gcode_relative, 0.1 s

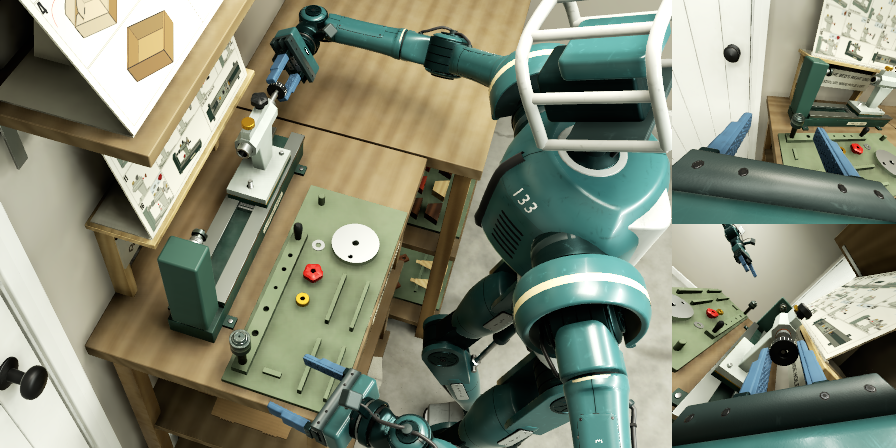R 517 -377 212, 29 96 0, 48 -14 87, 37. L 445 257 196, 83 -49 -26, -51 -86 -1, 86. Base. Camera 406 776 1324, -1 -59 -80, -100 -3 4

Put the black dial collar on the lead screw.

T1 G91 G1 X0.5 Y2.9 Z-0.6 A0.0 B0.0 C0.5 S0.4
